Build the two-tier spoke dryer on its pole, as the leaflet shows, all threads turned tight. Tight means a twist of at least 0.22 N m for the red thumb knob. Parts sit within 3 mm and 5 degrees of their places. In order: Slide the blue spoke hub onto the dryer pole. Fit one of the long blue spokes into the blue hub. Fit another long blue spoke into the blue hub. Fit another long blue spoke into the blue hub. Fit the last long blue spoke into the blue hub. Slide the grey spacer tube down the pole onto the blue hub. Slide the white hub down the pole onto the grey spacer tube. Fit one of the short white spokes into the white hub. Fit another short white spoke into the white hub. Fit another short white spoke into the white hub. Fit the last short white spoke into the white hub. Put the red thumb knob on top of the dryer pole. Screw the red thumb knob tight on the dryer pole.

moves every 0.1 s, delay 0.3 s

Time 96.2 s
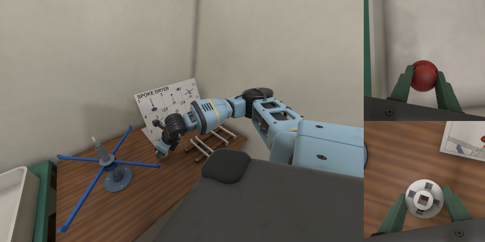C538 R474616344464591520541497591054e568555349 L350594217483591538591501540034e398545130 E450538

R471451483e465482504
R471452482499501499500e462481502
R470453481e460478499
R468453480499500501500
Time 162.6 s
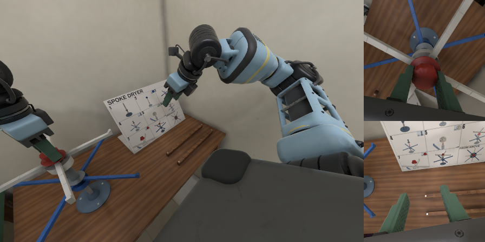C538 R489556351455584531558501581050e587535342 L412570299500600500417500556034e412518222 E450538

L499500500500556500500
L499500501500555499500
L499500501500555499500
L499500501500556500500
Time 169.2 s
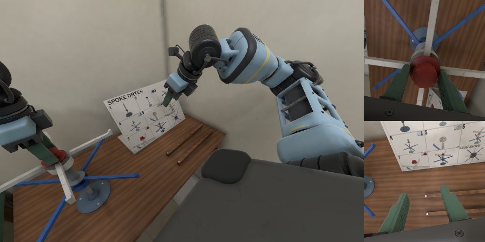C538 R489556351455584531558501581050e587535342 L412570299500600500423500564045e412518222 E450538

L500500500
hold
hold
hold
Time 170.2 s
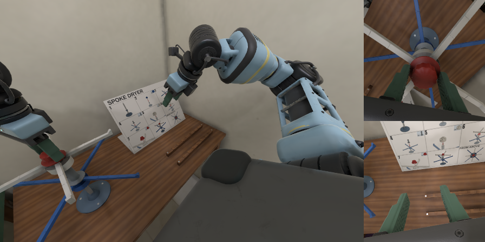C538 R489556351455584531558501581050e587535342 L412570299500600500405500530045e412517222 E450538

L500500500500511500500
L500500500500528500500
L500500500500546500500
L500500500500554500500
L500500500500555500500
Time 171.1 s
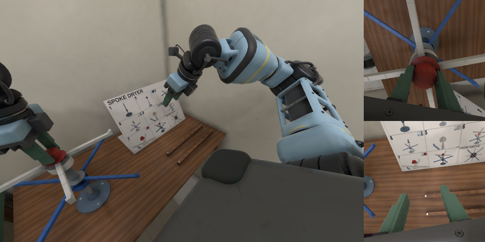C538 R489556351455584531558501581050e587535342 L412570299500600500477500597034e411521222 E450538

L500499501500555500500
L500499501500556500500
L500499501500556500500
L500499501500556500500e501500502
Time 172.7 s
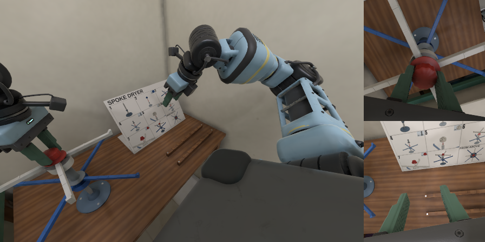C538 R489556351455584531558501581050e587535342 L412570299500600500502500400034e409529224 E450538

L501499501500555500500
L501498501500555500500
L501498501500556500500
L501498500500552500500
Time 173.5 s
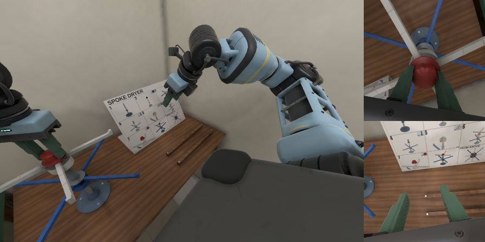C538 R489556351455584531558501581050e587535342 L412570299500600500400500493034e408531224 E450538

L501498500500496500512
L501498500500489500500
L501498500500471500500
L499500500500454500500e501495500
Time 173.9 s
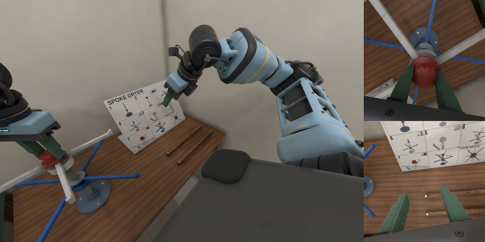C538 R489556351455584531558501581050e587535342 L412570299500600500400500495034e408531224 E450538

L499501500500446500500
L499501500500444500500
L500501500500444500500
L500500500500445500500
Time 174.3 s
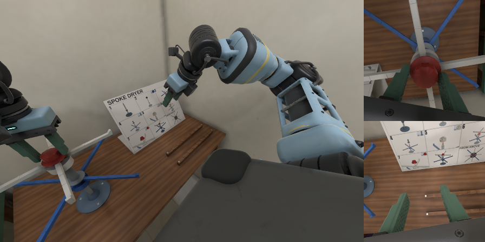C538 R489556351455584531558501581050e587535342 L412570299500600500421500438046e409529224 E450538

L500500500500445500500
L500500500500444500500
L500500500500444500500
L500500500500445500500e501494498
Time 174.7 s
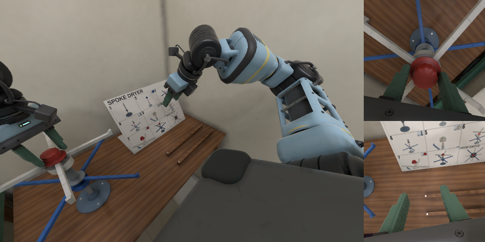C538 R489556351455584531558501581050e587535342 L412570299500600500493500400046e409529224 E450538

L500500500500445500500
L500500500500445500500
L500500500500445500500
L500500500500444500500
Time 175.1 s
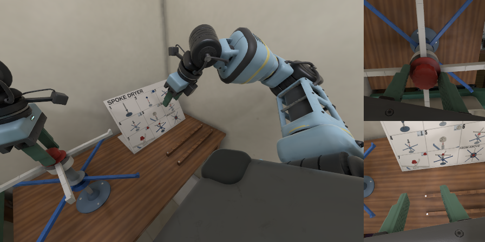C538 R490556351455584531558501581050e587534342 L412570299500600499562499421046e409527224 E450538

L500500500500444500500
L500500500500445500500
L500500500500445501500
L500500500500444501500
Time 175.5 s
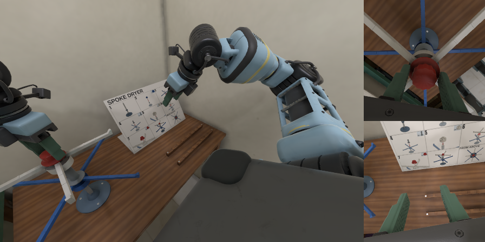C538 R490556351455584531558501581050e587535342 L412570299501600500600499504046e410525223 E450538

L500500500500444500500e502491498
L500500499500445500500
L500499500500445500500
L500501500500445500500
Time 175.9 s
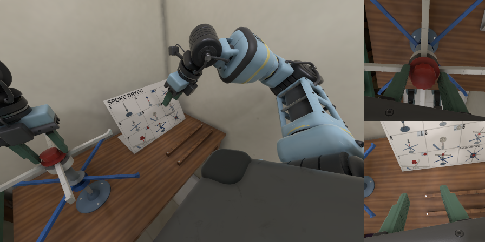C538 R489556351455584531558501581050e587535342 L412570299500600500572500570046e410524223 E450538

L500500500500444500500
L500500500500444500500
L500500500500444500500
L500500500500445500500
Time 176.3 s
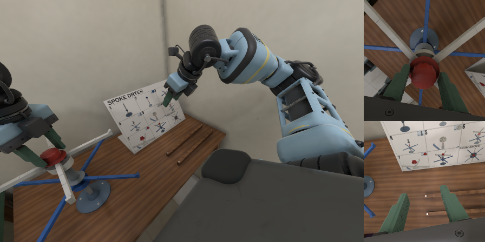C538 R489556351455584531558501581050e587535342 L412570299501600500497500600046e411521223 E450538

L500500500500445500500
L500500500500448500500
L500500500500468500500
L500500500500489500500
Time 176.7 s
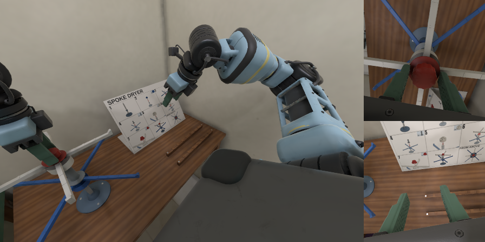C538 R489556351455584531558501581050e587535342 L412570299501600500423500564046e411519222 E450538

hold
hold
L500500500500501500478
L500500500500506500500
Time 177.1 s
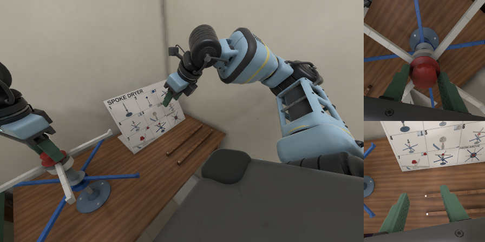C538 R489556351455584531558501581050e587535342 L412570299500600500404500530046e412517222 E450538

L500500500500525500500
L500500500500544500500
L500500500500553500500
L500500500500555500500
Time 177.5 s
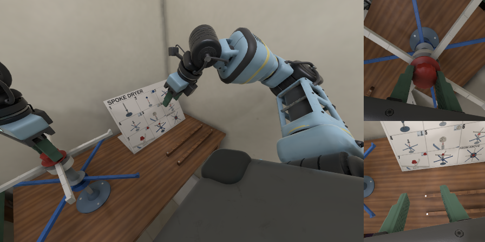C538 R489556351455584531558501581050e587535342 L412570299501600500411500545034e412518222 E450538

L500500500500556500500
L500500501500556500500
L500499501500555500500
L500499501500555500500
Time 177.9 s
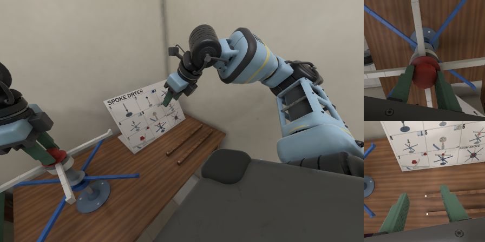C538 R489556351455584531558501581050e587535342 L412570299501600500472500596034e410521223 E450538

L500499501500555500500
L500499501500556500500e500502500
L500499501500556500500
L500499501500555500500
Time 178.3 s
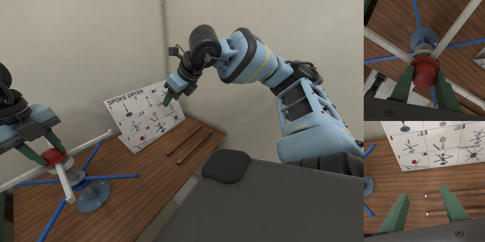C538 R489556351455584531558501581050e587535342 L412570299501600500552500586034e410524223 E450538

L500499501500555500500
L500499501500555500500
L500499501500556500500
L500499502500556500500
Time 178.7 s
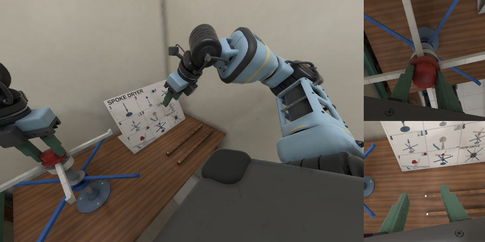C538 R489556351455584531558501581050e587535342 L412570299501600500598499519034e409525223 E450538

L501499502500555500500
L501499501500555500500
L501499501500556500500
L501499501500556500500
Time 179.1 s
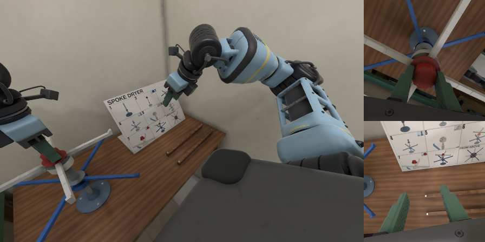C538 R489556351455584531558501581050e587535342 L412570299500600500580499440034e409527224 E450538

L501499501500555500500
L501499501500555500500
L501499501500556500500e501498501
L501499501500554500500
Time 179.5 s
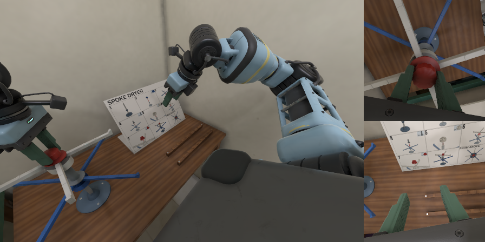C538 R489556351455584531558501581050e587535342 L412570299500600500519500402034e409529224 E450538

L501498501500546500500
L501498501500535500500
L501498501500520500500
hold
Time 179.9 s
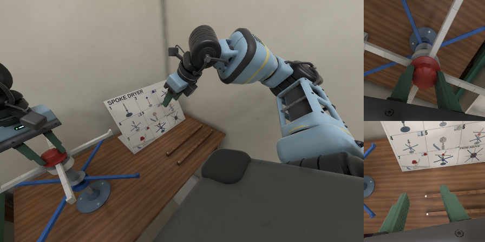C538 R489557352455584531558501581050e587535342 L412571299500600500443500418034e409529224 E450538

hold
hold
L501498500500522500500
L501498501500540500500
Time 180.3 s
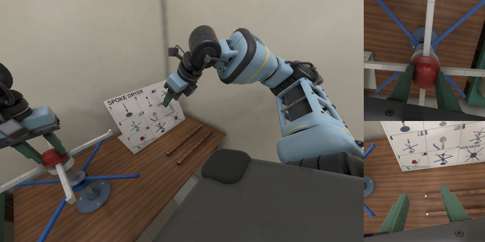C538 R489557352455584531558501581050e587535342 L412571299500600500424500435034e409530224 E450538

L501498501500530500500
hold
L501498500500503500500
hold
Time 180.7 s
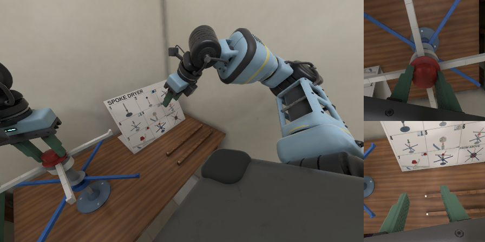C538 R489557352455584531558501581050e587535342 L412571299500600500407500464034e409530224 E450538

L501498500500502500521
hold
hold
hold
L499500500
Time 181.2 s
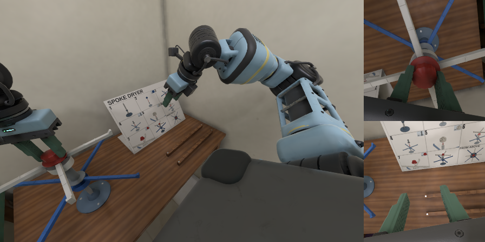C538 R489557352455584531558501581050e587535342 L412571299500600500405500468038e409531224 E450538

L498494500500499500500
L498487498501497501504
L494481495502492501500
L489477491504486501505
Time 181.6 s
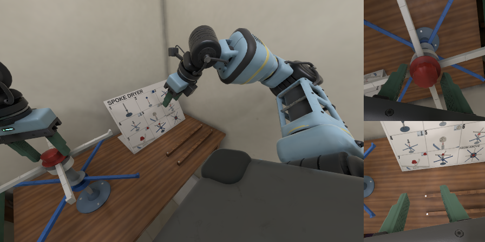C538 R489557352455584531558501581050e587535342 L412570299500600500405500469055e409530224 E450538

L483478487508479502500
L477483483510473502507
L472489480511469501500
L469494479512468499506
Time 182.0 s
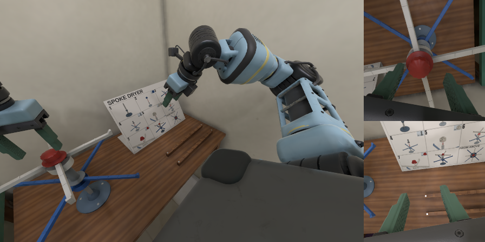C538 R489557352455584531558501581050e587535342 L409562297499600503409500458064e407526221 E450538

L466499478512468498500
L465503477512469497507
L466505477513470496500
L468505478513472496504e487508460
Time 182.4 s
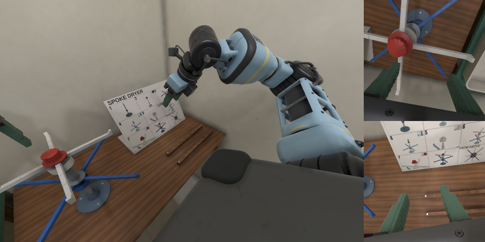C538 R489557352455584531558501581050e587535342 L396557287491598519441511420077e396526202 E450538

L474505482512477496500
L481504486509483496500
L490502492505490498500
L497500498
